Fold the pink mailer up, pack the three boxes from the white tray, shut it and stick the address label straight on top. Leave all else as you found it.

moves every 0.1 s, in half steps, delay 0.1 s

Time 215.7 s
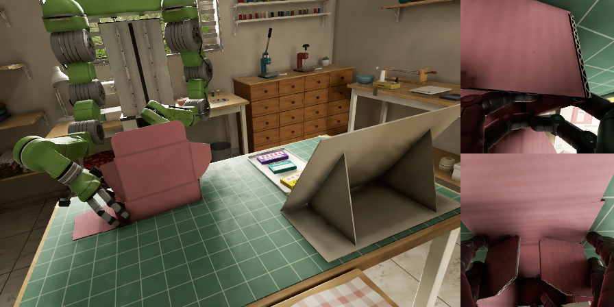C524 R404603409553582522462500593123t518429645i518568646m482575647r482421644e359566469 L456595429547570446576499565008t519517629i518493625m482487630r482500624e451569533

L501502504t500502500i500497500m500499500r500503501
Lt500503500i500497500m500498500r500504501
Lt500503500i500497500m500497500r500505502
Lt500501500r500505502
Lt500498499
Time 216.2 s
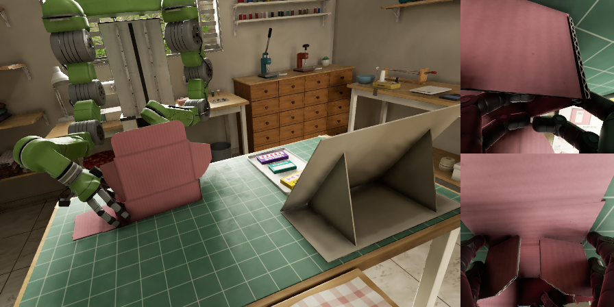C524 R404603409553582522462500593123t518429645i518568646m482575647r482422644e359566470 L456596429548570447575498566015t519521630i518490625m482484630r482503623e451569533

Lt500498500i500499501r500502502
Lt500505506i500493508m500494506r500507509
Lt500522516i500475520m500476516r500528522
L500502500t500541518i500452521m500456517r500554525
Lt500542510i500447512m500451509r500562515
Lt500528502i500464502r500541502
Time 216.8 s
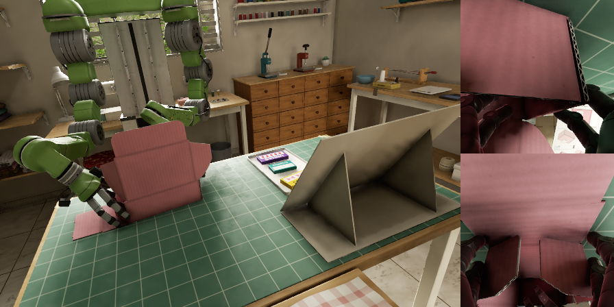C524 R404603409553582522462500593123t518429645i518568646m482574647r482422644e359566470 L456596429548570447575498566080t519550648i518455648m482452648r482541649e451569533

Lt500516498i500481497m500483498r500522497
Lr500509498
Li500496499
hold
L501500502503500501500
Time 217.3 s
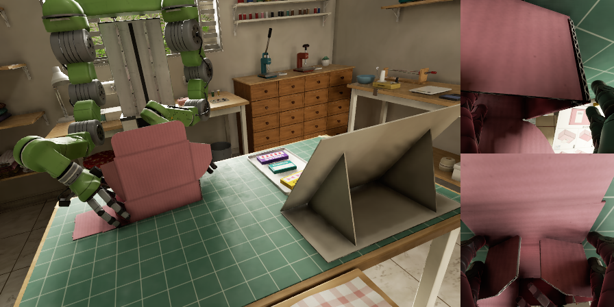C524 R404603409553582522462500593123t518429645i518568646m482574647r482422644e359566470 L456596429548570447575498566126t519574647i518426646m482426647r482574647e451569533

L503502503516506509500
L506506506532512518500
L509508507542514523500
L508508506545514524500
L506508506542514523500
